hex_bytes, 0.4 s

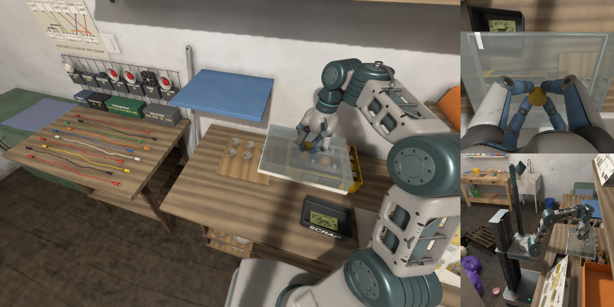R 283 467 455, -1 100 -2, -46 1 89, 27, tips 0 -21 156, 22 0 155, 0 25 156, -24 0 156. Base. Head 18 48. Camera 1548, 0 74 67, 100 0 0

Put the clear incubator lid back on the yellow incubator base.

4277EE7B880380E7FAEC9800800800800800800800800800800800800800800800800800
